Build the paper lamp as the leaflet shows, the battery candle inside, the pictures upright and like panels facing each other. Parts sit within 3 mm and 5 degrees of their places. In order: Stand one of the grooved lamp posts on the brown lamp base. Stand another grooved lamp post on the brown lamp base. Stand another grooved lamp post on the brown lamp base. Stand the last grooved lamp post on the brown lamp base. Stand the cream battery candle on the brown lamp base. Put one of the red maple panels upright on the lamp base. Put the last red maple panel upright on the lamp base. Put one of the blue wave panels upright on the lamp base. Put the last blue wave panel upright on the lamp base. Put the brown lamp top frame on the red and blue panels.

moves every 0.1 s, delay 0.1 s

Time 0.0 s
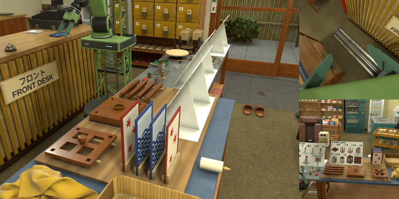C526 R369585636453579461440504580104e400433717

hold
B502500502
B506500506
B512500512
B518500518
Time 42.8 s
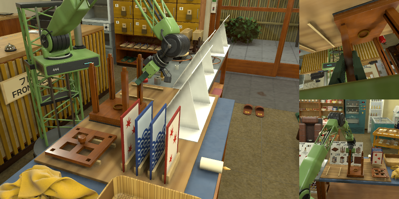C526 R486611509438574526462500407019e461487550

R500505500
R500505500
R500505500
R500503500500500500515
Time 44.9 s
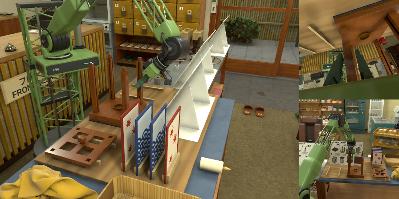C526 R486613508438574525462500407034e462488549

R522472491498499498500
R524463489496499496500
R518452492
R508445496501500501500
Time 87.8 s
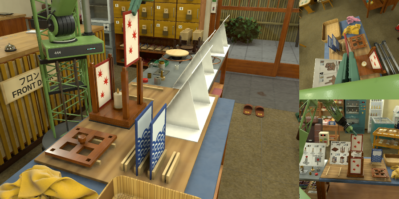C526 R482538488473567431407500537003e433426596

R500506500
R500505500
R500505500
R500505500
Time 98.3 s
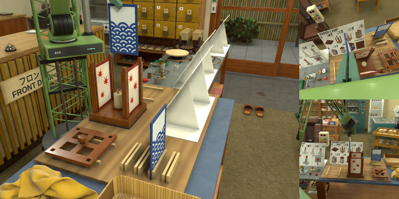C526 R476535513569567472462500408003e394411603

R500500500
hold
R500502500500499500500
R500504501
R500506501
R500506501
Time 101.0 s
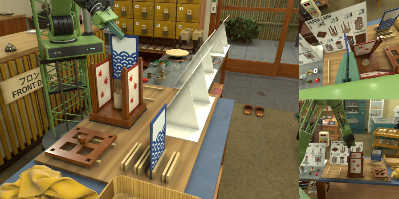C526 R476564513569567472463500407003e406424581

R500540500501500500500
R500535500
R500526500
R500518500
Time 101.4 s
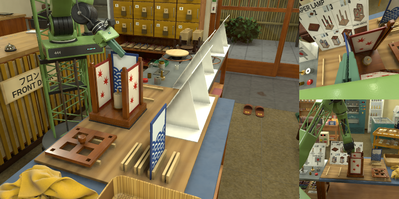C526 R476584513569567472463500407003e413434567

R500510501
R500506501500500500514
R500502500500500500510
hold
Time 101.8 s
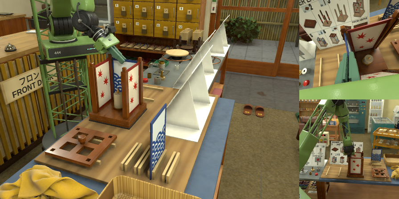C526 R476590513569567472463500407008e416438563

R500500500
hold
hold
hold
R500497500
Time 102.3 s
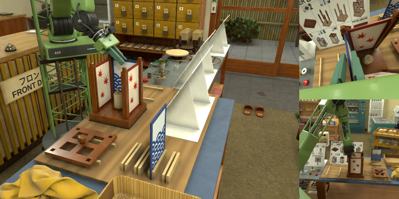C526 R476590513569567472463500407016e416438563

R500493500
R500484500
R501475497499500500504
R506468484497502499500
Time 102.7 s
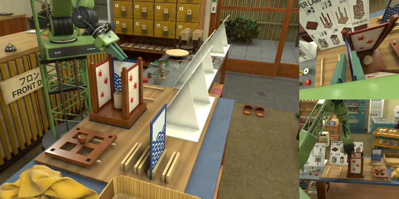C526 R476585512569567472463500407017e414436565

R512466467496504499500
R516472454498509502500
R517478447501514504500
R517485444504519506500
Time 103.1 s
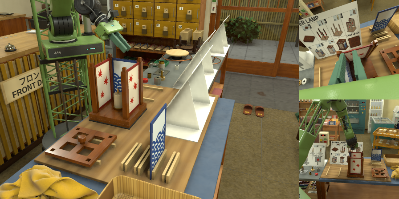C526 R482572497565567464454497411020e412430572

R516490442505523508500
R515493447504524507500
R512495452503523506500
R511498453503524505500
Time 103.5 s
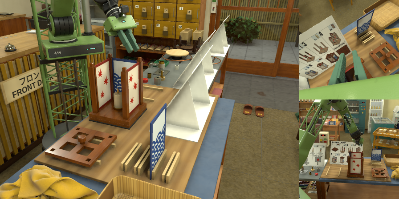C526 R488568473544575451428497431020e419434571

R512498451502525504500
R513499450500527503500
R513500449498528503500
R513503449497529502500
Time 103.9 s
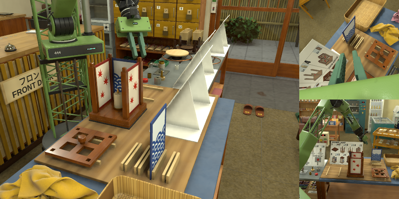C526 R493568453519578441408494462020e429443565

R513506449496531500500
R513509448494532500500
R513512451492529499500
R513515454491525498500
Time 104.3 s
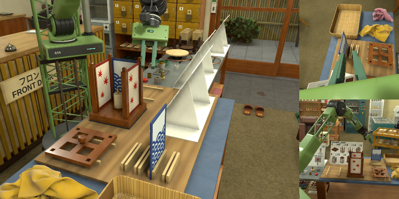C526 R499570430490575434401493507020e444461553

R512519456491521497500
R514527457492516497500
R511530468494510498500
R505528482497505500500
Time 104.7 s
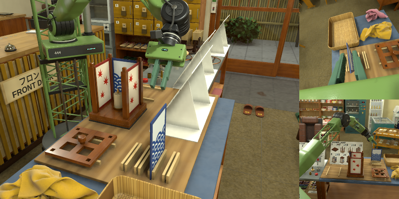C526 R505580412474568432406499535020e456486541

R501521493
R501514497499500500500
R500506500
hold
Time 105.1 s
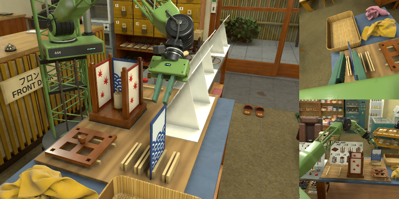C526 R505587409472567431407500538020e459497536

hold
hold
R500502500
R500505500
R500512500
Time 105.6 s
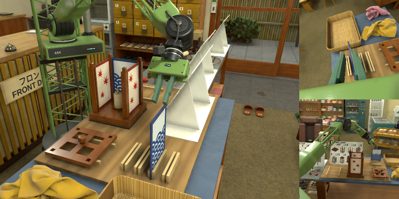C526 R505587409472567431407500538020e459497536

R500518500
R500522500
R500520500
R500514500
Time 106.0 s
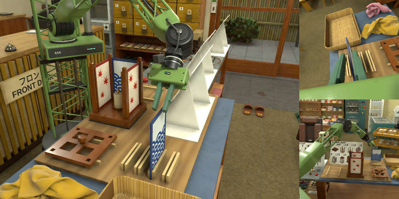C526 R505595409472567431407500538020e460501535

R500507500
R500502500
hold
R500500500500500500480
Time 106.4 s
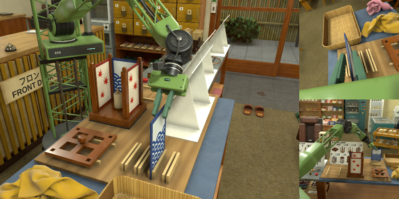C526 R505599409472567431407500537020e461503534

hold
R500500500
hold
hold
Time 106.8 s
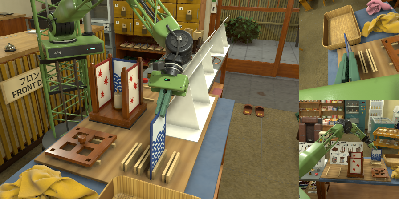C526 R505599409472567431407500537004e461503534

hold
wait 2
R500498500
R500494500
R500485500
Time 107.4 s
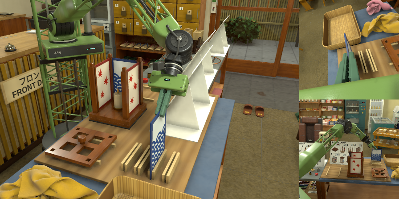C526 R505598409472567431407500537003e461503534

R499476501
R496465505500498500500
R492457511499496501500
R487454518499491502500
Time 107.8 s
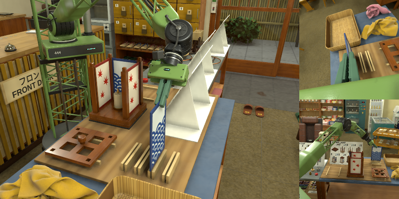C526 R505589410473567431407500536003e459496537

R484459523499486503500
R482463525499482503500
R484466526500477502500
R485468527501474502500
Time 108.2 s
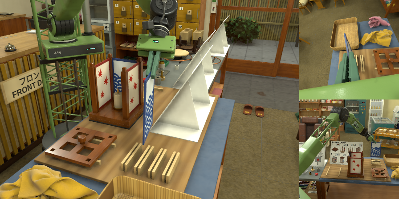C526 R499572418482564425402497521003e448471547

R483467530502471502500
R482467533503469501500
R481467536503469500500
R481469537502470500500
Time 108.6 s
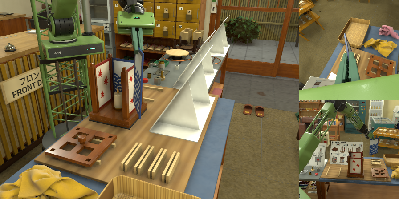C526 R491555432515565426403494475003e430448559

R480470538501470499500
R478471540500469498500
R476472542499469497500
R476473543499471498500
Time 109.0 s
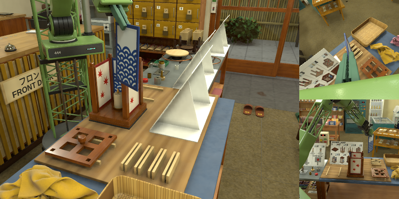C526 R482541449547566441424495435003e411431570

R474475545500473499500
R472480545502478499500
R470488543504485500500
R475498535504491501500
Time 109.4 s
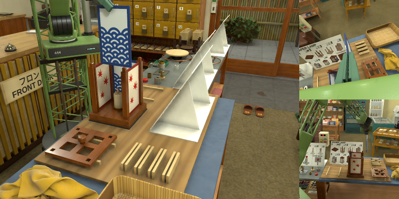C526 R471531469567564463455496411003e395421580

R484509522504495501500
R492516509503498501500
R498513501
R500506500
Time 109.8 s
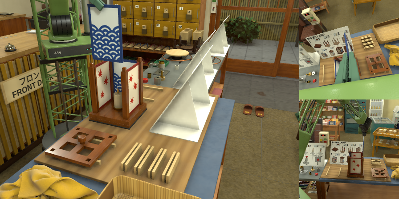C526 R463533480569567472463500407003e390418584

hold
hold
hold
hold
hold
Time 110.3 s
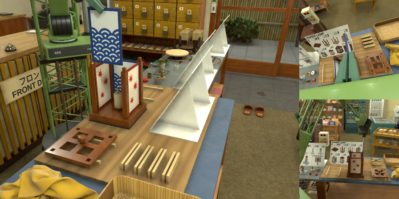C526 R463535480569567472463500407003e391419583

hold
R500500499
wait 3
R500501500
R501502500
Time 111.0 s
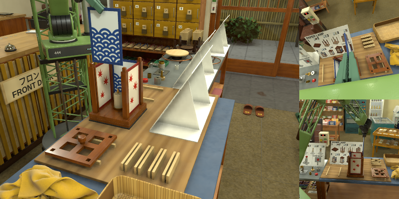C526 R463535480569567472463500407003e391419582

R501503501500500501500
R501503501
R500503501
R500504500
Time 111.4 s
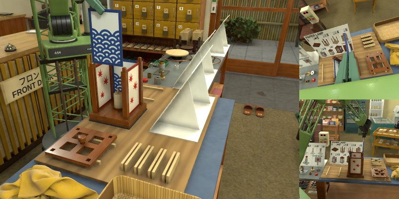C526 R463536480569567472463500407003e391419582

R500505500
R500506500
R500506500
R500505500
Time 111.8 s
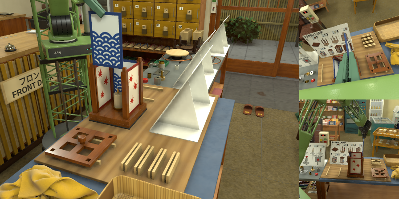C526 R463538480569567472463500407003e392420581

R500505500
R499505500
R499506500
R500506500
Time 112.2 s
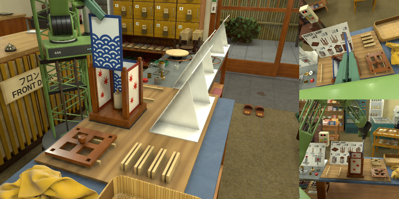C526 R463540480569567472463499407003e392421580

R500504500
R500502500
hold
hold
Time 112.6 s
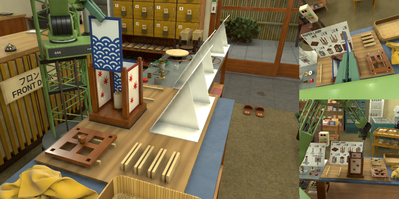C526 R463542480569567472463499407003e392421579

R500502500
R500505500
R500514500
R500523500
R500533500
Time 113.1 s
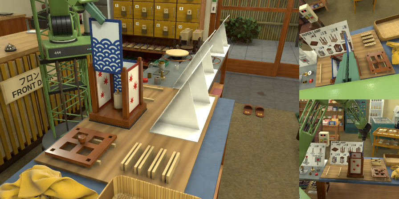C526 R463544480569567472463500407003e393422577

R500540500
R500545500
R500546500
R499545500
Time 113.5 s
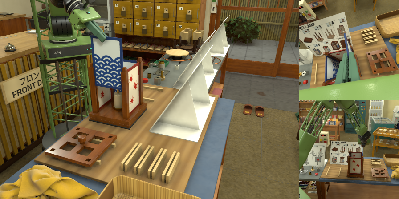C526 R463559480569567472463499407003e396429567

R500544500501500500500
R500540500
R500535500
R499526500
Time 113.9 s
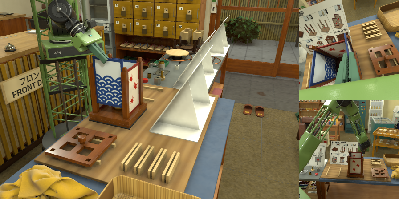C526 R463581480569567473463500407003e400439554

R499518500
R500510501
R500506501500500500514
R500502500500500500510
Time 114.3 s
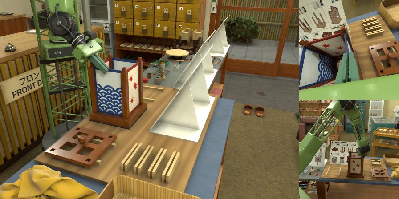C526 R463590480569567473463500407003e402445549

hold
hold
hold
hold
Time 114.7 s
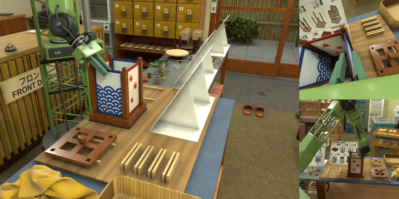C526 R463590480569567473463500407020e402445548

hold
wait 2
R500498500
R500494500
R500484500
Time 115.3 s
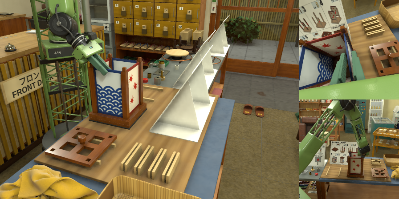C526 R463590480569567473463500407016e402445548

R499476497500500500530
R493476483500501500500
R487483466499503499500
R482502454499505498500
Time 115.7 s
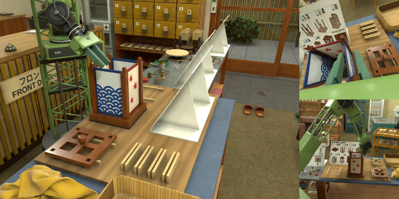C526 R461580475568567472462500408036e399440553

R479519449499507498500
R479531448498509497500
R480536451498509497500
R482540454498509497500
